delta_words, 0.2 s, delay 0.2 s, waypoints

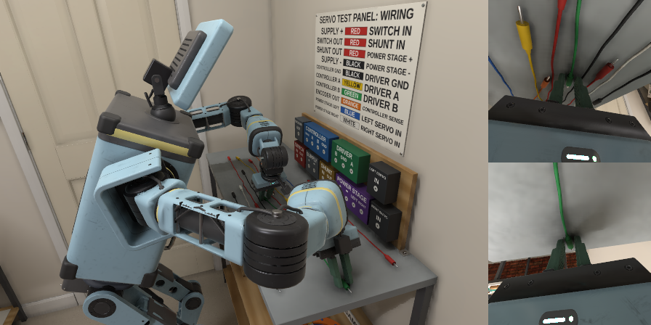R 197 579 553, 16 90 -40, 93 0 37, 20. L 33 578 965, -16 91 39, -93 0 -37, 20. Base. Camera 594, -3 41 91, 100 7 0

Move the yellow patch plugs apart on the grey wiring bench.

R up 6 cw 1 L up 6 tipaway 0 B500500500
